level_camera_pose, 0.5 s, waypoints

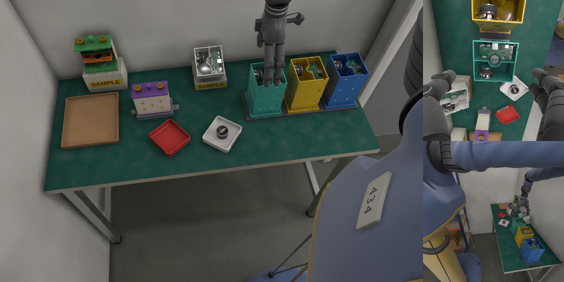R 157 752 749, -2 100 0, 13 0 -99, 139, tips 0 -82 176, 15 80 178, -15 80 178. Base. Camera 980, -1 85 52, 100 1 0
R539688437498600500513500401139t500500500i500500500m500500500 B500500500

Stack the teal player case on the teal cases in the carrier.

R509679435499600500513500401140t500499500i500501500m500501500 B500500499
